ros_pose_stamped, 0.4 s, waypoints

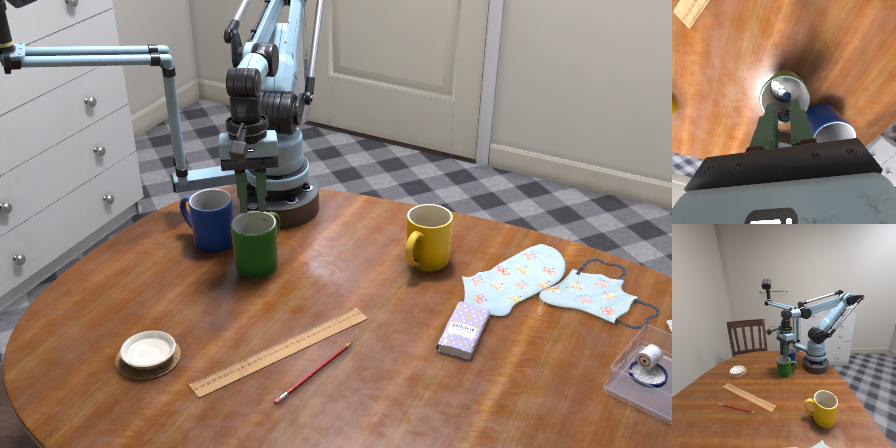R 179 -83 132, 11 -2 -99, -16 -99 0, 21. Camera 1400 -279 879, -81 23 -54, 28 96 -1
pose: {position: {x: 0.1792, y: -0.0827, z: 0.1320}, orientation: {x: 0.995, y: -0.080, z: 0.054, w: 0.006}}
gripper: {position: 0.0206}

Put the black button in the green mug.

pose: {position: {x: 0.1824, y: -0.0833, z: 0.1006}, orientation: {x: 0.995, y: -0.080, z: 0.054, w: 0.005}}
gripper: {position: 0.0155}
